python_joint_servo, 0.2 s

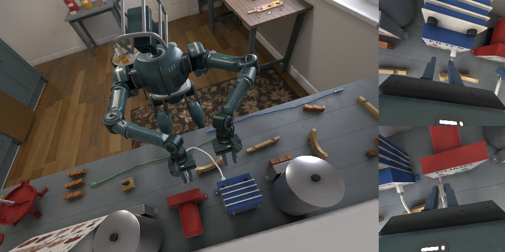R joints 97 8 -99 64 -102 73 -120, 631 -15 124, 42 0 -91, -1 -100 0, 19. L joints 106 34 -106 82 85 -68 50, 620 187 155, 42 0 -91, 0 -100 0, 29. Torso joints 260. Base. Camera 885 77 880, -58 -2 -82, 23 96 -19
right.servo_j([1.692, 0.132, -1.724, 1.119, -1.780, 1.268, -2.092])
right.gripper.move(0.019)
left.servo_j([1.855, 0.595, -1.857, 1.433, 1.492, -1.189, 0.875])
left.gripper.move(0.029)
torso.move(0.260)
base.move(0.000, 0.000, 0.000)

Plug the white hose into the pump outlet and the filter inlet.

right.servo_j([1.634, 0.123, -1.753, 1.104, -1.818, 1.211, -2.074])
right.gripper.move(0.000)
left.servo_j([1.887, 0.642, -1.843, 1.469, 1.508, -1.223, 0.855])
